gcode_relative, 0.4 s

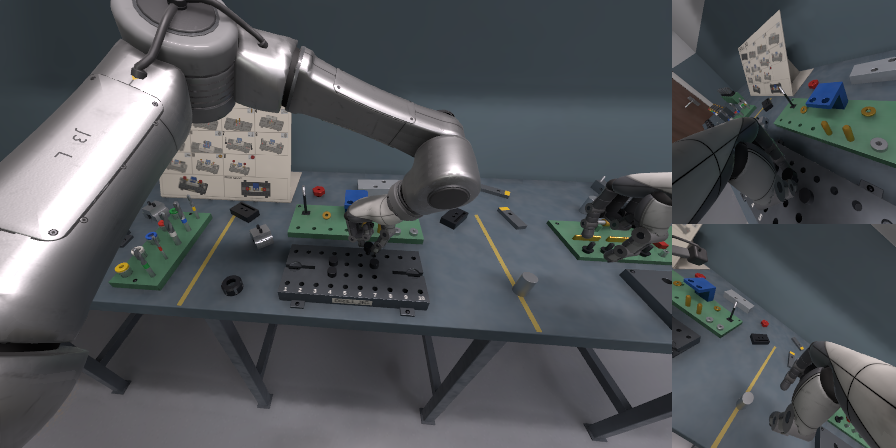R 460 -381 185, 0 0 -100, 100 0 0, 20, tips 14 25 134, 17 75 135, 7 47 80, -11 43 71. L 523 -28 88, 1 0 -100, -49 -87 0, 6, tips 16 -35 134, 17 -65 136, 7 -49 68, -11 -46 60. Base. Head 5 40. Camera 139 5 464, 76 7 -65, 9 -100 0

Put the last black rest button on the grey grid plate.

T1 G91 G1 X-0.3 Y-0.3 Z0.0
T2 G91 G1 X-31.6 Y-12.9 Z-18.5 A-0.1 B0.0 C-0.1 S0.0
T2 M100 (thumb) -1.0 0.8 0.0
